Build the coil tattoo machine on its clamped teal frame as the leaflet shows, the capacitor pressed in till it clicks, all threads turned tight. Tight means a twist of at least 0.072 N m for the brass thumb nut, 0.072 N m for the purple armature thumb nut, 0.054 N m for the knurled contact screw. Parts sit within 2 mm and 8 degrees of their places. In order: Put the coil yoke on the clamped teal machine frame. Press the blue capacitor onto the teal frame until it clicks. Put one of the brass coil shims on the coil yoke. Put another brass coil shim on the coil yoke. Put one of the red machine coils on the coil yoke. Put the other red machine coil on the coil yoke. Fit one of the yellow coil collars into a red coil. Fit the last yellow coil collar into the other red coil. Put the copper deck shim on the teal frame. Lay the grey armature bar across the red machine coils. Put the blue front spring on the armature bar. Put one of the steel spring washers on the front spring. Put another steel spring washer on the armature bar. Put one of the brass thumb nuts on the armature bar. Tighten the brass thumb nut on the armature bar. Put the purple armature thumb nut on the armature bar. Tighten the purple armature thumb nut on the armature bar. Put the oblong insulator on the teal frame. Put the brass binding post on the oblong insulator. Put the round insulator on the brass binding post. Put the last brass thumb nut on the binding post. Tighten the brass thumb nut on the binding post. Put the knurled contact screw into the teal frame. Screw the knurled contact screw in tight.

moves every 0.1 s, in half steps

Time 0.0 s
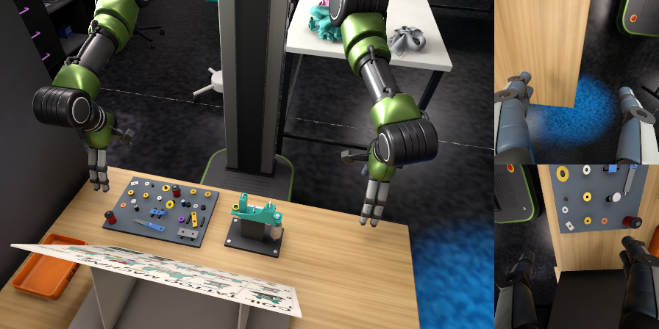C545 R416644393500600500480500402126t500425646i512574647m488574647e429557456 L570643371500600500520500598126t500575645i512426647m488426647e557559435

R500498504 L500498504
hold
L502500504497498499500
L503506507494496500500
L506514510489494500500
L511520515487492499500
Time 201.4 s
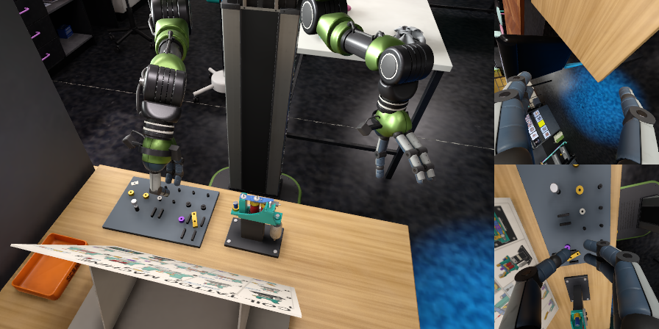C545 R453641373501600501529499596019t500482645i512519647m488518646e448584476 L584628372521572434479569569126t500575645i512426647m488426647e550583479

R446516522502504499500t500501500i500499499m500499500
R446514522502504499500t500504499i500496499m500497499
R446516522502504499500t500501500i500499500m500499500
R446516522502504499500t500503499i500497500m500498500
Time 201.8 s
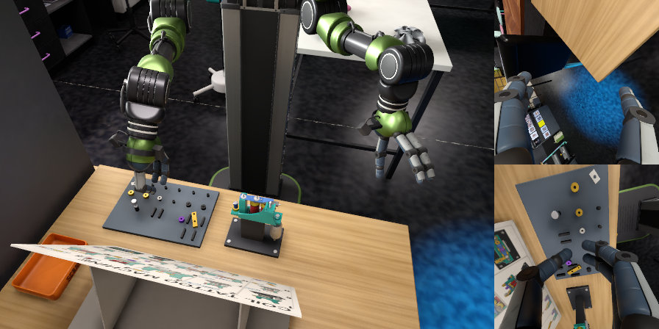C545 R444643377501600502531498595014t500485644i512516646m488516646e447584479 L584628372521572434479569569126t500575645i512426647m488426647e550583479

R446516521502504499500t500498501i500500501m500500501
R446516521503504501500
R446516521503504501500
R446516522502506499500
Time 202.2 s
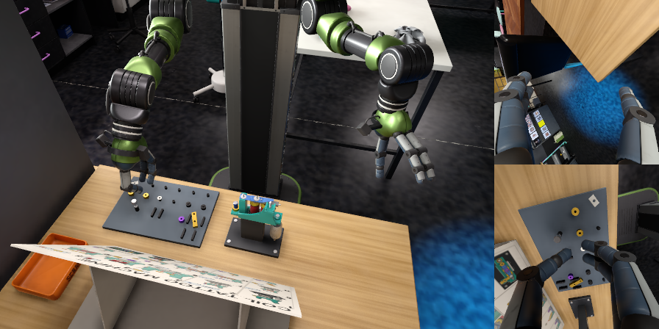C545 R435646380502600503533496594015t500484645i512516647m488516647e447584481 L584628372521572434479569569126t500575645i512426647m488426647e550583479

R446516522
R448518522500504500500
R454524519502504499500
R463532515
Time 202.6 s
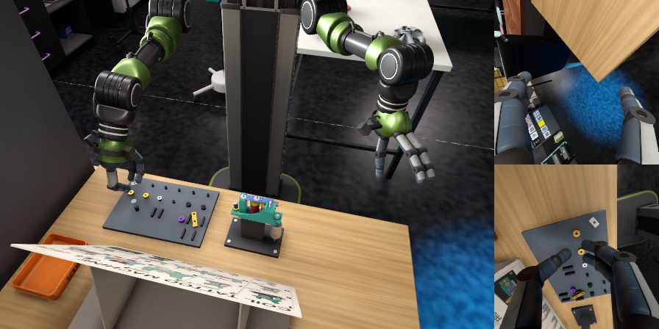C545 R426650383503600504536495593015t500484645i512516647m488516647e447584482 L584628372521572434479569569126t500575645i512426647m488426647e550583479

R476538510
R489534505
hold
R499508503
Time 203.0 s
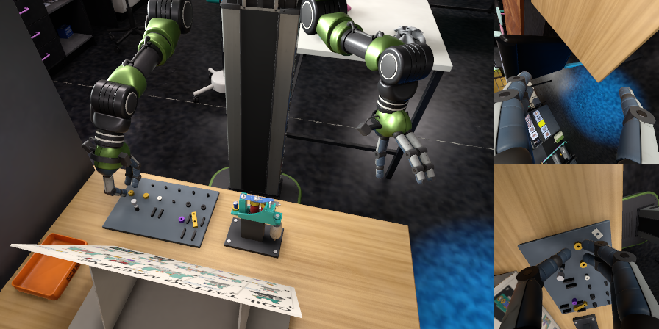C545 R423655384503600505536494593015t500484645i512516647m488516647e447584481 L584628372521572434479569569126t500575645i512426647m488426647e550583479

hold
hold
hold
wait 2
R503512501499500503500
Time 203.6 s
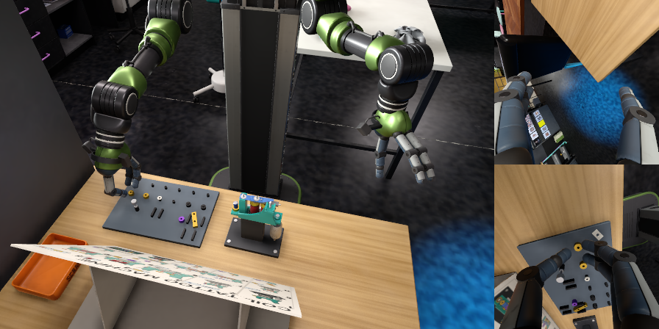C545 R423656384503600505536495593015t500484645i512516647m488516647e447584481 L584628372521572434479569569126t500575645i512426647m488426647e550583479

R503524501
R503530503
R503524501
R501514502
